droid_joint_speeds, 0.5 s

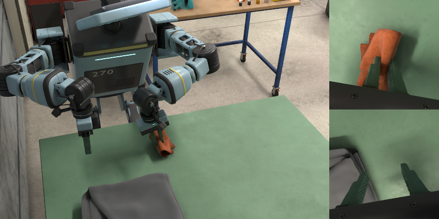R joints 133 33 -89 83 95 -95 -36, 598 -195 164, 9 -1 -100, -99 6 -9, 61. L joints 130 15 -103 89 95 -92 74, 522 80 49, 0 23 -97, 2 -97 -22, 15. Torso joints 349. Base. Camera 1702 -267 1091, -77 24 -59, 30 95 0

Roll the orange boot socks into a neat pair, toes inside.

[0.00, 0.00, 0.00, 0.00, 0.00, 0.00, 0.00, 0.45, -0.13, 0.47, 0.23, 0.28, 0.03, 0.37, -0.22, 0.91, 0.000, 0.000, 0.000, 0.000]
